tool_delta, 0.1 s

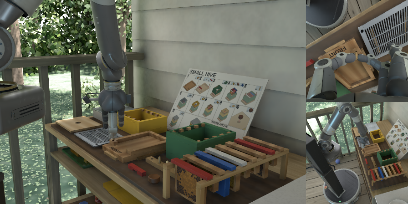R -144 376 1095, -2 99 10, -11 -10 99, 3, tips 0 -16 157, 30 95 176, 0 10 159, -30 104 173. Base. Camera 445, 0 23 97, 100 0 0

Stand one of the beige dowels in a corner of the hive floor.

R500500504500500500497t500505497i500500500m500491496r500504497 B500500500
